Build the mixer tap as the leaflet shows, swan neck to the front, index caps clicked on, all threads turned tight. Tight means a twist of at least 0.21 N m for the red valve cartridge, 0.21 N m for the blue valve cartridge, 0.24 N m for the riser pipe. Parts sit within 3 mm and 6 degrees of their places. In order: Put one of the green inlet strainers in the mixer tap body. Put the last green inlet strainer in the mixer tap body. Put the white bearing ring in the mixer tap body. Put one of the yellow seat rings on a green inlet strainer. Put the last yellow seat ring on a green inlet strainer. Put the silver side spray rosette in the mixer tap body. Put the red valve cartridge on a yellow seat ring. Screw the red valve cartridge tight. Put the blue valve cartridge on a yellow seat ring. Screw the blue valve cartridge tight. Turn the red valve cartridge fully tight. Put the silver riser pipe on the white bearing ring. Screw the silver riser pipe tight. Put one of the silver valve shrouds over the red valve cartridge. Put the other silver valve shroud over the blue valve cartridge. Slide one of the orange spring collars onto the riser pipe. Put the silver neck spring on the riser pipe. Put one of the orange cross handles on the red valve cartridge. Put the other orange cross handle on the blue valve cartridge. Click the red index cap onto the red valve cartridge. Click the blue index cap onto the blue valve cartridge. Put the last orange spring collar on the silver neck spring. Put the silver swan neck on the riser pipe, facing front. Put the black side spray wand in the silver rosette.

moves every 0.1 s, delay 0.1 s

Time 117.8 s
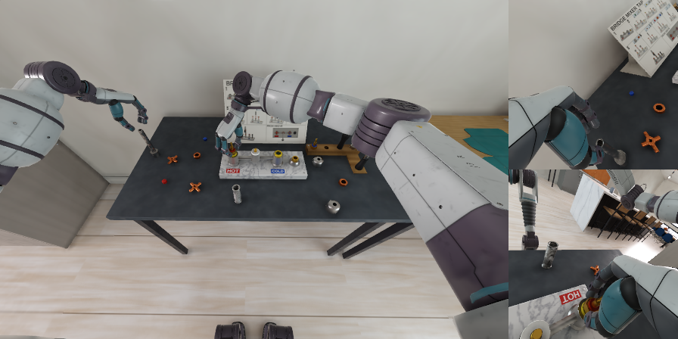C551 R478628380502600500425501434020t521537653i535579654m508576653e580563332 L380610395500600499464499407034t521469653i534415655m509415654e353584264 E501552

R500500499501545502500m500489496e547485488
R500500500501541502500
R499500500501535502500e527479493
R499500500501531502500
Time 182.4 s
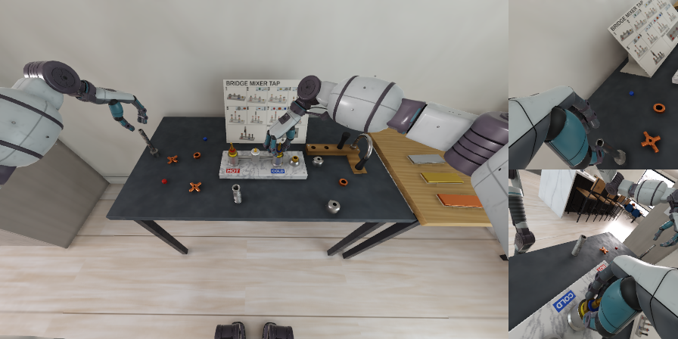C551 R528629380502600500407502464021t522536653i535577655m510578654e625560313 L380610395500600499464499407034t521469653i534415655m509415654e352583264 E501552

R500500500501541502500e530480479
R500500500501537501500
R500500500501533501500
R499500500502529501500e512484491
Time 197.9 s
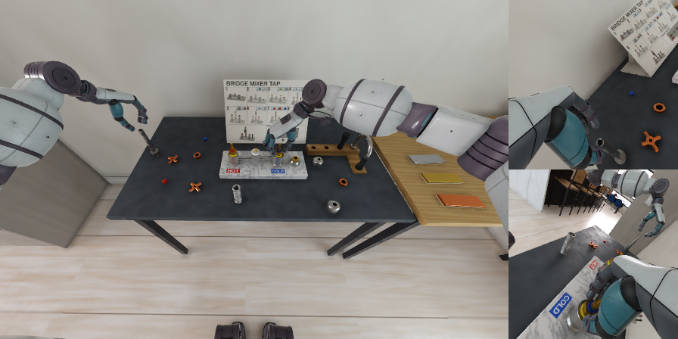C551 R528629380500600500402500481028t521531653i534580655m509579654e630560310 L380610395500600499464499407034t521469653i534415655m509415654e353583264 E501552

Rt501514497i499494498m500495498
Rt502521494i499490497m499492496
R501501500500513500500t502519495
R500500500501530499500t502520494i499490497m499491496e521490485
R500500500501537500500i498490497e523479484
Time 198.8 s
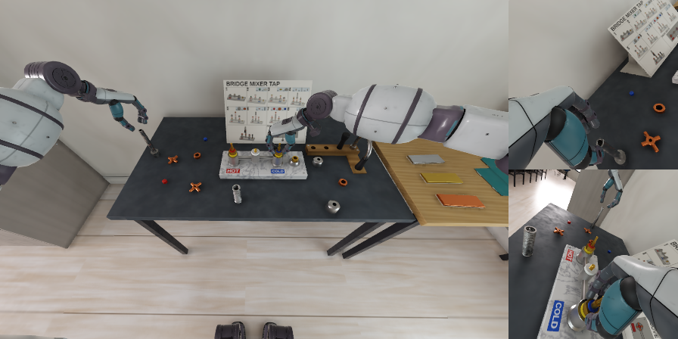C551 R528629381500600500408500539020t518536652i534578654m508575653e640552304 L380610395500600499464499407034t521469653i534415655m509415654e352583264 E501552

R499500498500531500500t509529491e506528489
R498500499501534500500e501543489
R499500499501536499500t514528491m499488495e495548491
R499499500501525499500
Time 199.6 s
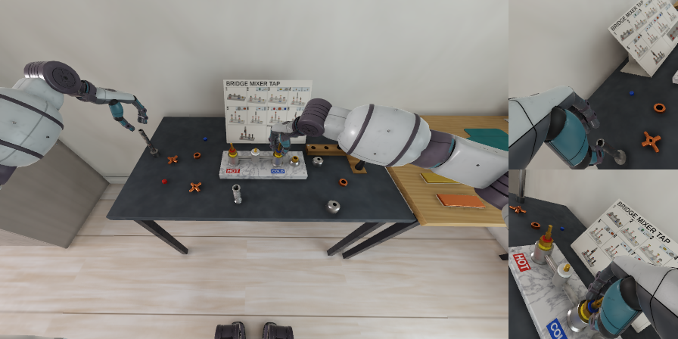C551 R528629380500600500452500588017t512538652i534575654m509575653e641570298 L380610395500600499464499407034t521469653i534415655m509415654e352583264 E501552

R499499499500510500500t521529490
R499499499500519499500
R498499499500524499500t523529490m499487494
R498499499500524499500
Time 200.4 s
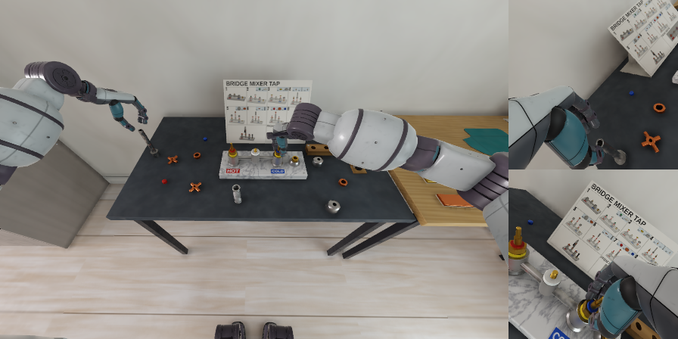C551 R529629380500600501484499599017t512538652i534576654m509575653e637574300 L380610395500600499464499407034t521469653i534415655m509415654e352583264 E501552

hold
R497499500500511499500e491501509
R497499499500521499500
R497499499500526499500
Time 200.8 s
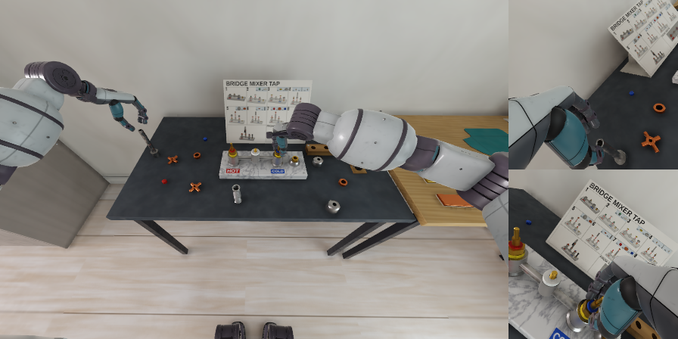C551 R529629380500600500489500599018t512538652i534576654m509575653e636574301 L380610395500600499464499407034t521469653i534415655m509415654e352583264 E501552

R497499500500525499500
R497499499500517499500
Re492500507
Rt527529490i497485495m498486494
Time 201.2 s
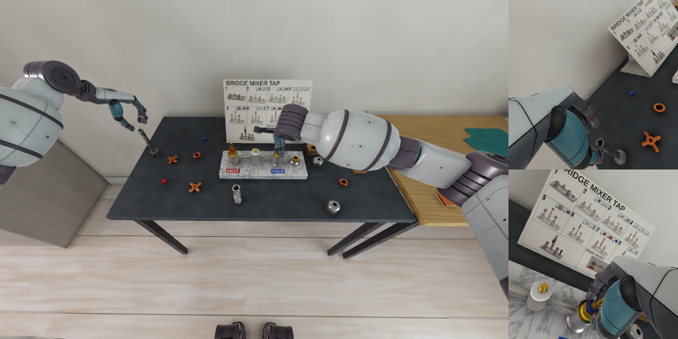C551 R529629380500600501518499598017t509538651i534575653m510576653e630578304 L380610395500600499464499407034t521469653i534415655m509415654e352583264 E501552

hold
Rt515523494i497488496m498489495
Rt507507499i498496499m500496499
Rt500499500i499500500m501501500
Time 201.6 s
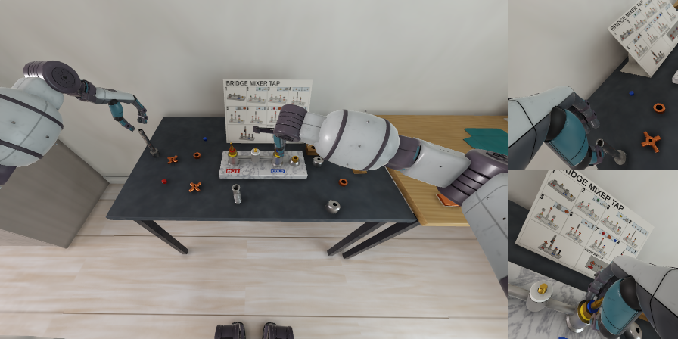C551 R529629380500600501518499598017t509538651i535575654m508575653e630577304 L380610395500600499464499407034t521469653i534415655m509415654e352583264 E501552

Ri500501500m501501500
R498499499t502499500i500501500m501501500
Rt503499500i500501499m501500499
Rt503497500i500503499m501502499
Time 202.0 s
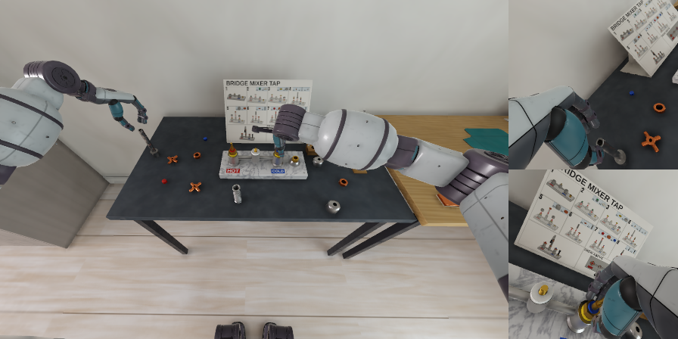C551 R528628380500600501520499598021t506536651i534577654m509579654e629577305 L380610395500600499464499407034t521469653i534415655m509415654e352583264 E501552

Rt507493501i499508500m500506499
Rt511489502i500514501m500511500
Rt513488502i499512501m500512501
Rt508494502i500506501m500507501
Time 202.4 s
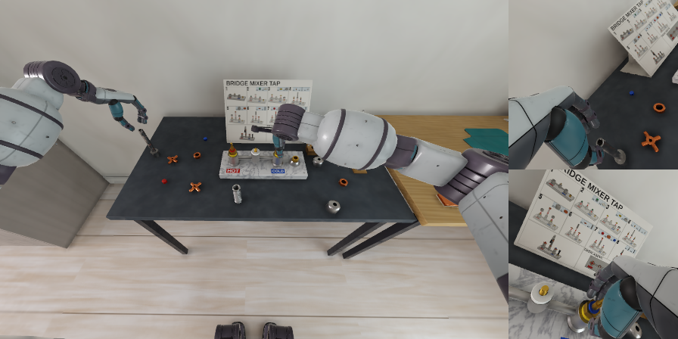C551 R528628380500600500520499598031t511531651i534582653m510582653e629577305 L380610395500600499464499407034t521469653i534415655m509415654e352583264 E501552

Rt504499501
hold
R500496500
R500491500
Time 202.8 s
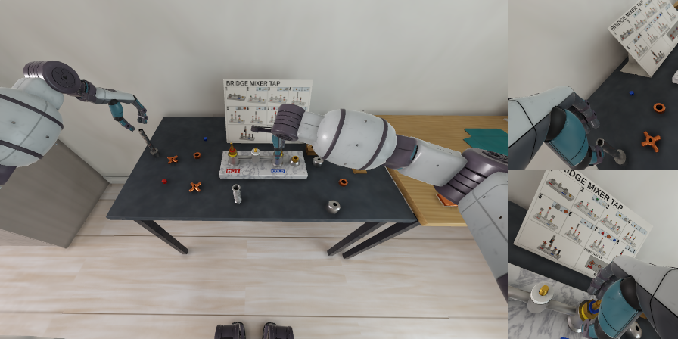C551 R528628380500600500521500598047t521524653i534591655m510592654e629577305 L380610395500600499464499407034t521469653i534415655m509415654e352583264 E501552

R500481500
R499473500
R494464501500499500500e498484508
R485463500499497500500e492482513
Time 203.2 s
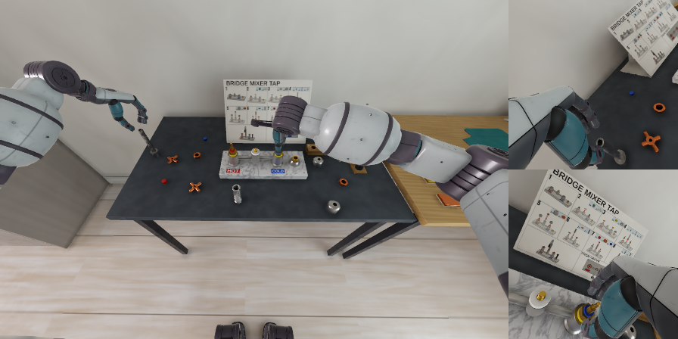C551 R528621380500600501521499598047t521524653i534591655m510592654e629575306 L380610395500600499464499407034t521469653i534415655m509415654e352583264 E501552

R470474501499493500500e482489517
R455490501500490500500e473498520
R448499501500489500500e467501522
R447500501500488500500e466502521
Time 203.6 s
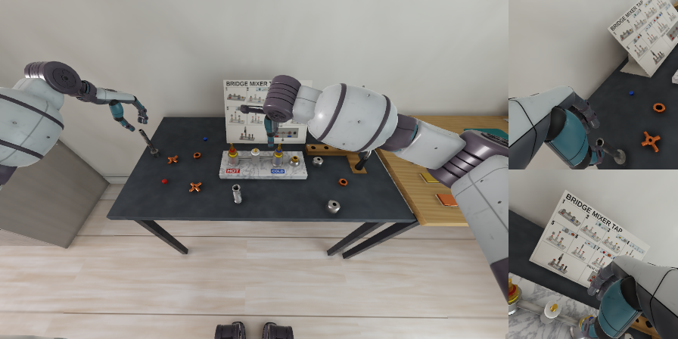C551 R516611380500600500512500599047t521524653i534591655m510592654e622570313 L380610395500600499464499407034t521469653i534415655m509415654e352583264 E501552

R448500501500488500500e466502519
R449499500500489501500e465501517
R450500500500489501500e466501516
R453503500501490501500e468503513
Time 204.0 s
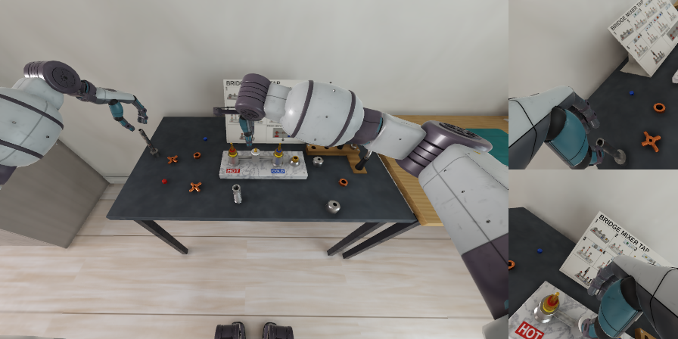C551 R494611380501600500495501600047t521524653i534591655m510592654e607571321 L380610395500600499464499407034t521469653i534415655m509415654e353583264 E501552

R465512500501492501500e476507508
R479518501500495500500
R491519500
R498512500
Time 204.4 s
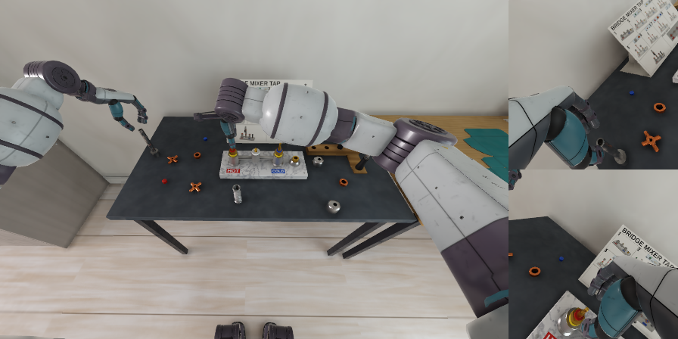C551 R480613380501600500484500599047t521524653i534591655m510592654e596573325 L380610395500600499464499407034t521469653i534415655m509415654e353583264 E501552

R501506500501500501500
R501502500
hold
hold
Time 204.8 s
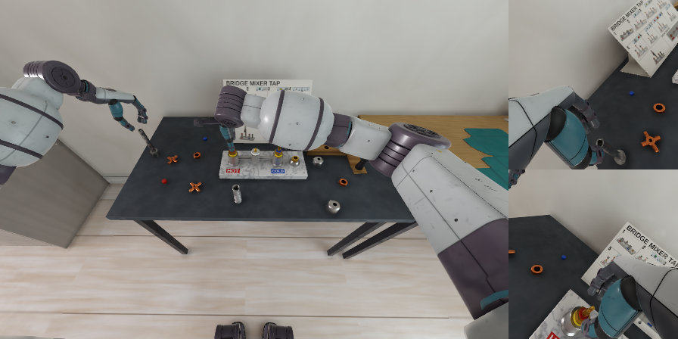C551 R478618380500600500483500598047t521524653i534591655m510592654e595575324 L380610395500600499464499407034t521469653i534415655m509415654e352583264 E501552

R500503500
R500507499
R500513499
R501517499
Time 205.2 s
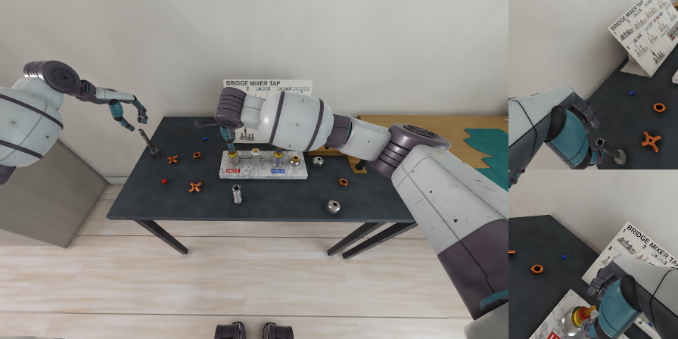C551 R478619380500600500483500598047t521524653i534591655m510592654e595575324 L380610395500600499464499407034t521469653i534415655m509415654e353583264 E501552

R501518500
R501516500e501505497
R500512500
R500508500
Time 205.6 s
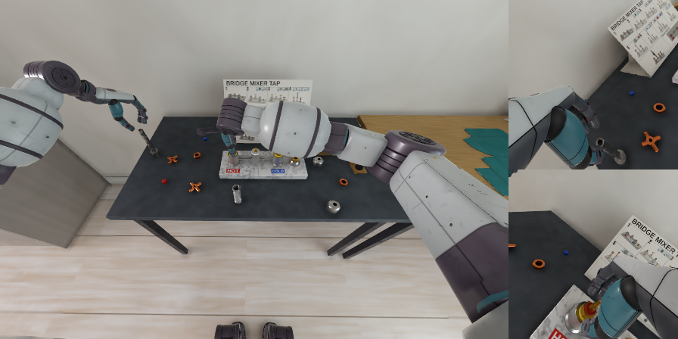C551 R478626379500600500483500598047t521524653i534591655m510592654e596579323 L380610395500600499464499407034t521469653i534415655m509415654e352583264 E501552

hold
R500501500
Rt500503500i500498500m499498500
Rt500506500i500495500m499495500
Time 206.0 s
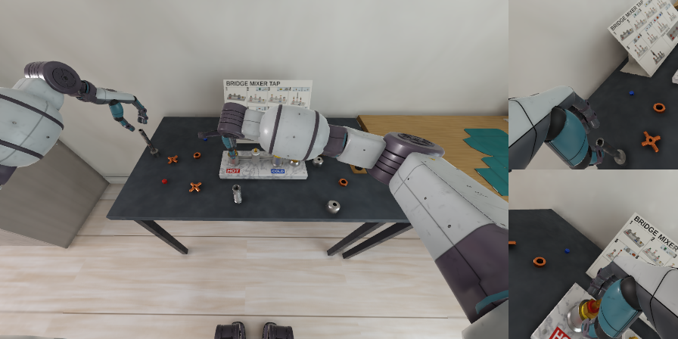C551 R478629379500600500483500598047t521524653i534591655m510592654e596580322 L380610395500600499464499407034t521469653i534415655m509415654e353583264 E501552

Rt500506500i500494500
Rt500505500i500494500m500495500
Rt500505500i500494500m500495500
Rt500504500i500494500m500495500
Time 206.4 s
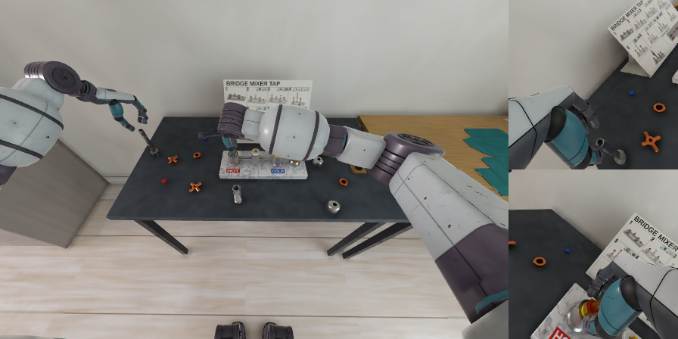C551 R478629379500600500483500598035t521530653i534585655m509587654e596580322 L380610395500600499464499407034t521469653i534415655m509415654e353583264 E501552

Rt500505500i500494500m500495500
Rt500505500i500494500m500495500
Rt500499500i500499500m500495500
Rt500502499i500498499m501500500
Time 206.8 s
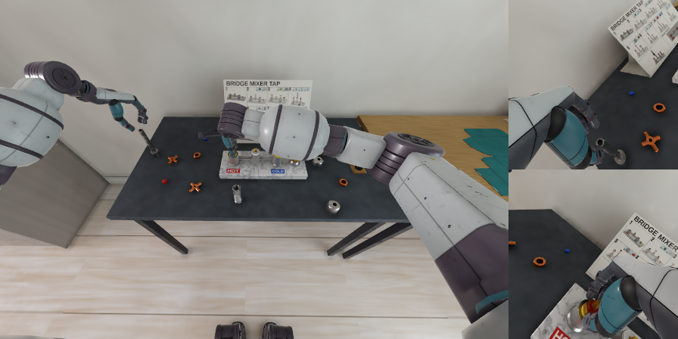C551 R478629379500600500483500598026t522534654i534579655m509581654e596580323 L380610395500600499464499407034t521469653i534415655m509415654e353583264 E501552

Rt501513497i499492498m500496498
Rt502525493i498487496m500491496
R500500500500502500500m499490496
R500500500500511500500t502524493i498487496m499490496
R500500500500522500500
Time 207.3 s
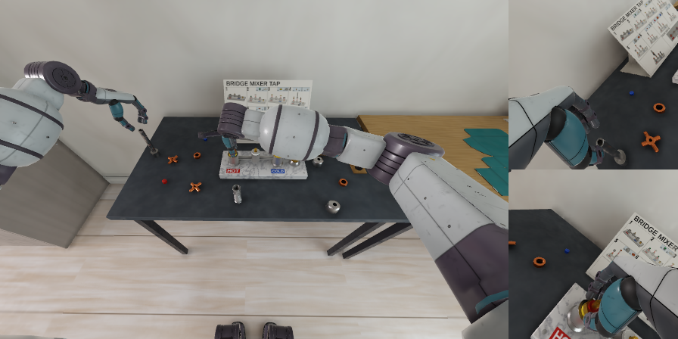C551 R478629379500600500484500599023t521536653i534578655m509579654e595580323 L380610395500600499464499407034t521469653i534415655m509415654e352583264 E501552

R500500500500528500500e474507506
R500500501500527499500t506524493i497487496
R500499501500517499500t508527491i497486495m500490496
Rt510530490i496485495m500490496
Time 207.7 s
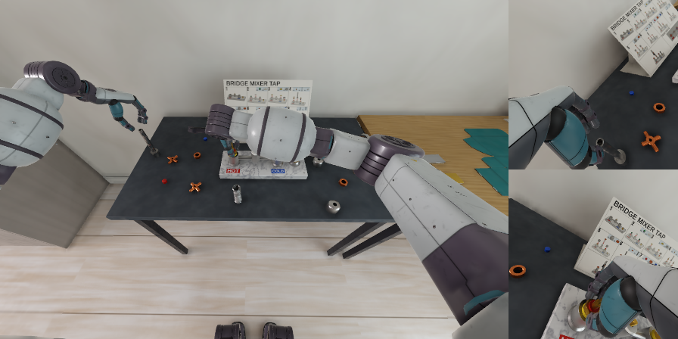C551 R479629379499600500518500598020t516537653i535577655m508577653e587583324 L380610395500600499464499407034t521469653i534415655m509415654e353583264 E501552

Rt512532489i496485495m500489496
hold
R500499501500503500500t513531489
R500500501500511500500
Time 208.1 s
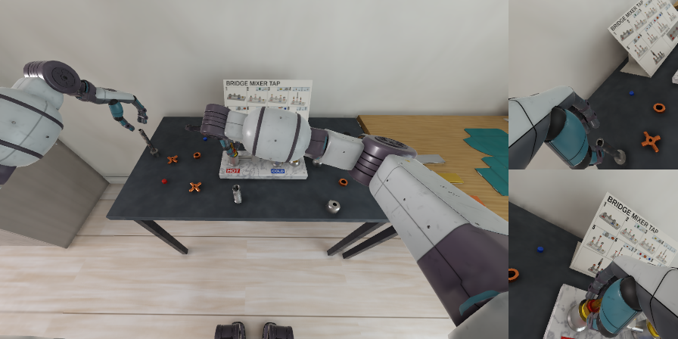C551 R478629379500600500523500597019t516537653i534576655m509577653e584584324 L380610395500600499464499407034t521469653i534415655m509415654e352583264 E501552

R500500501500521499500
R499499501500526499500t515531489i497484494m499489495e472501505
R499499501500525499500e475490509
R499499500500517499500t519531489m499488495
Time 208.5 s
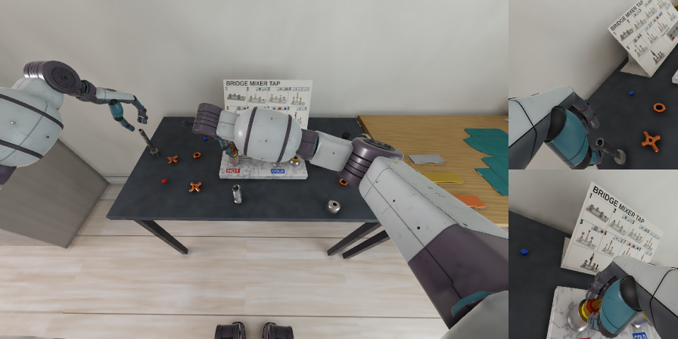C551 R478629379500600500546500589018t512538652i534576654m509577653e577586325 L380610395500600499464499407034t521469653i534415655m509415654e352583264 E501552

R500499500t522531489
Rt524531489m499487495
R500499500500502500500
R500499500500504500500t526532489e497495502
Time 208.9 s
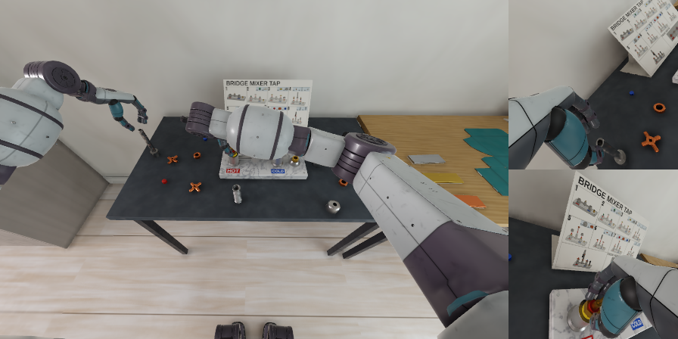C551 R478629379500600500557500582018t510538652i534575654m509578653e574584326 L380610395500600499464499407034t521469653i534415655m509415654e352583264 E501552

R500499500500513500500e489488506
R500499500500523500500e480482510
R499499501499527500500e476468514
R499499501499527500500i496484494m498485494e477459515
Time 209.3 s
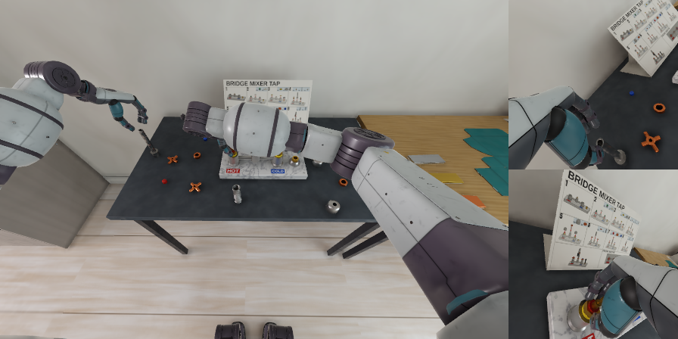C551 R478629379500600501569500573018t509539651i535575654m509578654e570579328 L380610395500600499464499407034t521469653i534415655m509415654e352583264 E501552

R500498501500519500500e483471510
hold
R500498501t517530490i495484495m500485494
hold
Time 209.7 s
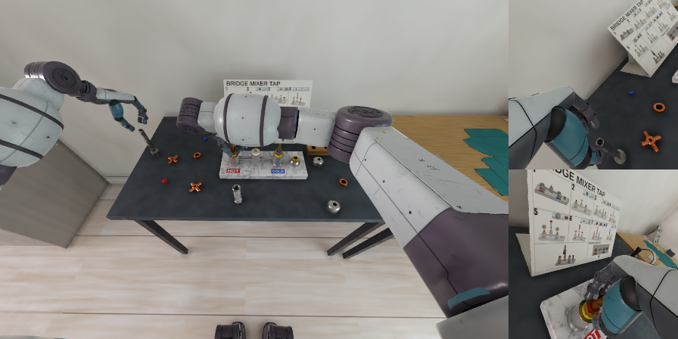C551 R479629379500600501583500556015t506541651i537574654m507577654e566568332 L380610395500600499464499407034t521469653i534415655m509415654e353583264 E501552

Rt518529491 L500501500
Rt515519496i496492497m501492497 L499504500
Rt511500501i497507500m501505500 L499509500
R500498501499502500500t509486502i498515500m502513500 L500518501
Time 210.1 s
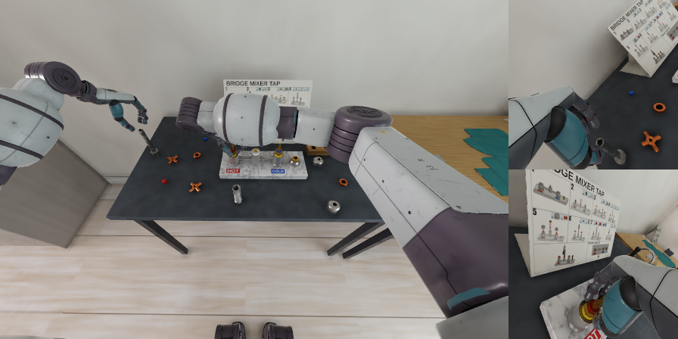C551 R479629379500600501584499555014t505541650i536574654m507577654e565568332 L380611395500600499464499407034t521469653i534415655m509415654e353583264 E501552

Rt510484502i498514500m502515500 L500526501
R499499501t513485502i499513500m501512501 L500533501
Rt511492501i499506500m500504501 L500536500
R499501500t507498500 L500532500
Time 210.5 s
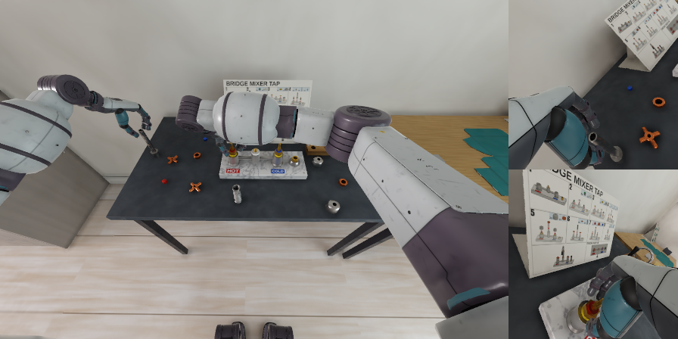C551 R479629380500600501585500553044t515526653i534589654m509591654e564568332 L380621395500600499464499407034t521469653i534415655m509415654e354587263 E501552

Rt502501500i500499500m500499500 L500525500
L500517500
L500511500
L500505500
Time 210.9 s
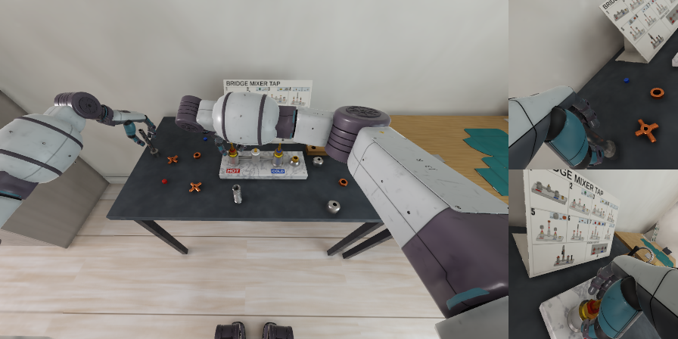C551 R478629380500600500585500553047t522524653i534591654m509592655e564568332 L380632395500600499464499407034t521469653i534415655m509415654e355591261 E501552

hold
hold
Lt500498500i500501500m500501500
Lt500495500i500505500m500504500
hold
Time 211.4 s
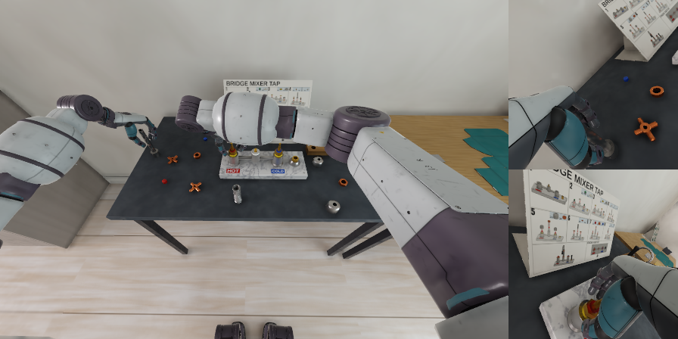C551 R478629379500600500585500553047t521524653i534591654m509592655e564568332 L380634395500600499464499407033t521468653i534415655m509415654e355591261 E501552

Lt500496500i500505500m500504500
Lt500496500i500505500m500504500
Li500505500m500504500
Lt500496500i500505500m500504500
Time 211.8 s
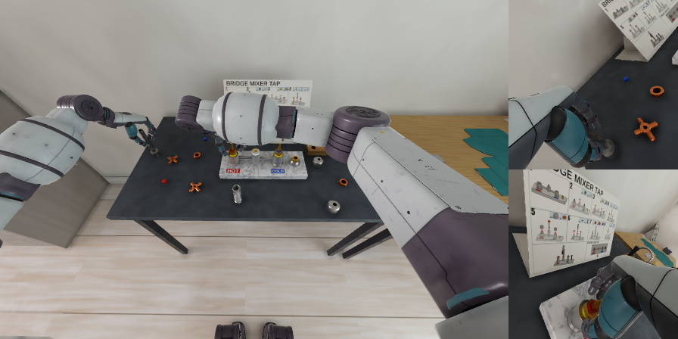C551 R478629379500600500585500553047t521524653i534591654m509592655e564568332 L380633395500600499464499407022t522463653i534422655m509420654e355591261 E501552

Lt500496500i500505500m500504500
Lt500496500i500505500m500504500
Lt500496500i500505500m500505500
Lt500501500i500503500m500505500
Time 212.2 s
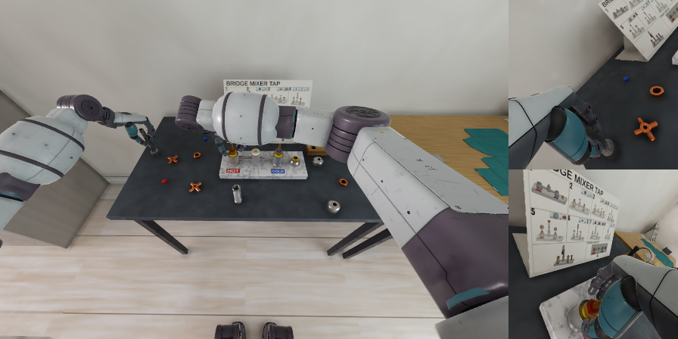C551 R478629379500600500585500553047t521524653i534591654m509592655e564568332 L380633395500600499464499407013t522460653i534427655m509425654e355591261 E501552

Li500500499m500505500
Lm500505500
Lt500496500i500502500m501500500
Lt500492498i499504500m500500499
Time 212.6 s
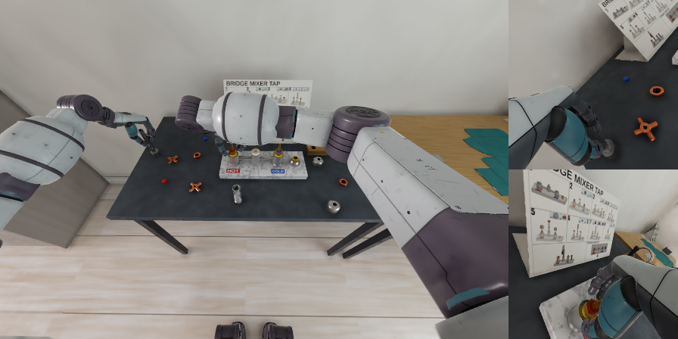C551 R478629379500600500585500553047t521524653i534591654m509592655e564568332 L380633395500600499464499407012t522462654i534428654m509430655e355591261 E501552

Lt500491498
Lt500494498
Lt501494499i499504499m500503499
R500499500 Lt501493498i499505498
R500496500
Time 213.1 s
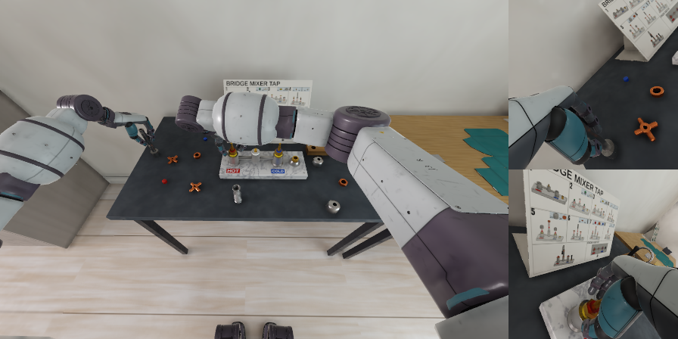C551 R478629379500600500585500553047t521524653i534591654m509592655e564568332 L380633395500600499464499407010t521459653i534429655m509429654e355591261 E501552

R500490500e500489503
R500480500e501477505
R501470500e502468507
R504461499e506460507 Lt501492498
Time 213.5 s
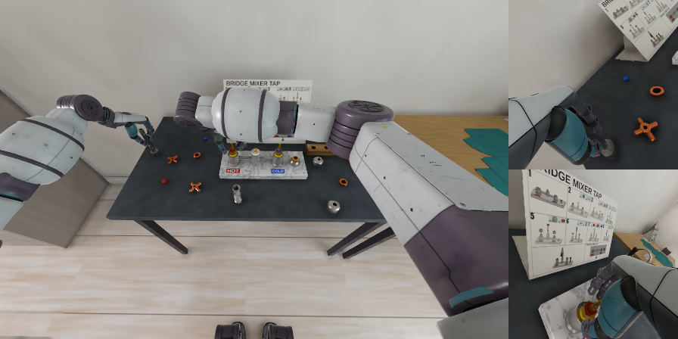C551 R478624379500600500585500553047t521524653i534591654m509592655e565564333 L380633395500600499464499407010t521459653i533429655m509429654e355591261 E501552

R510459495t500498500i500502500m500502500e512455505
R525474488499499500500t500495500i500506500m500506500e527454501
R540496481499498500500t500494500i500507500m500507500e540455497 Lt501491498
R548509477499498500500t500495500m500505500e543456494
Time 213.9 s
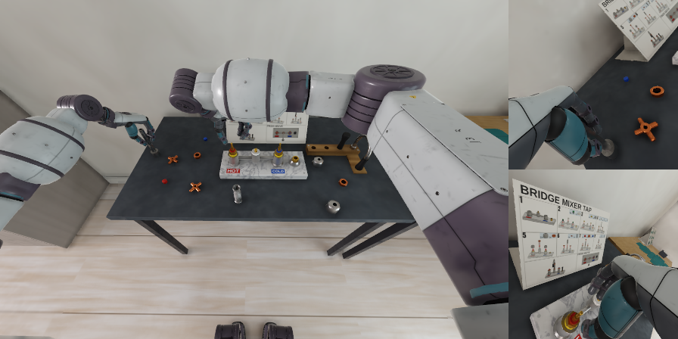C551 R483610377500600501584499554050t521523653i534593655m509594655e571546336 L380634395500600499464499407010t521459653i533429655m509429654e356591261 E501552

R550511476e543464491 Lm500503499
R550512477499499500500e545482488 Li499505498m500503498
R549512479499498500500e547497486
R551512483499498499500e547502484 Lm499504498
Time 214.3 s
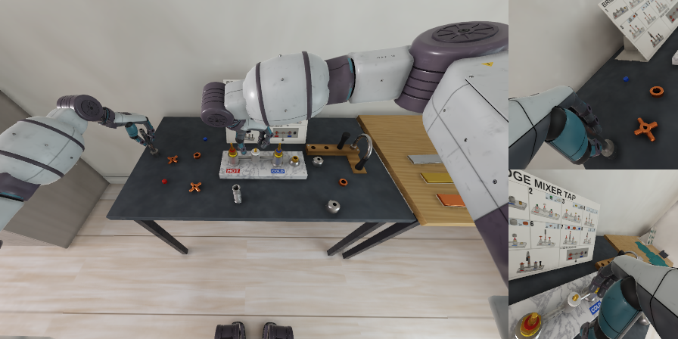C551 R504615368500600501583499556060t521518653i534598654m509598655e589532332 L380634395500600499464499407010t521459653i533429655m509429654e355591261 E501552

R552513487499498499500e549502481 Lt502491497
R553513495e547501479
R553514500499498500500e545501477 Lm500503499
R552513506500498500500e542501476
